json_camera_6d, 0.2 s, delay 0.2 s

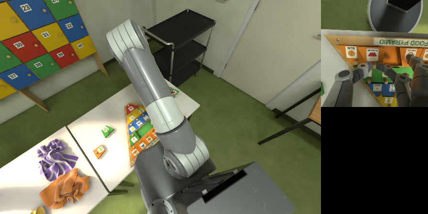R 32 83 988, -1 54 84, -73 58 -37, 6, tips 0 -16 175, 30 94 176, 0 14 177, -30 95 176. Base. Camera 946, 0 -53 -85
{"arm": {"position": [0.032, 0.083, 0.988], "rotation": [0.687, 0.614, -0.388, -0.727, 0.577, -0.373], "gripper": 0.006, "thumb": [0.000, -0.016, 0.175], "index": [0.030, 0.094, 0.176], "middle": [0.000, 0.014, 0.177], "ring": [-0.030, 0.095, 0.176]}, "base": [0.000, 0.000, 0.000]}

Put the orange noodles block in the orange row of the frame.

{"arm": {"position": [0.033, 0.083, 0.989], "rotation": [0.679, 0.623, -0.389, -0.734, 0.574, -0.362], "gripper": 0.000, "thumb": [0.000, 0.004, 0.166], "index": [0.030, 0.094, 0.176], "middle": [0.000, -0.017, 0.161], "ring": [-0.030, 0.095, 0.176]}, "base": [0.000, 0.000, 0.000]}
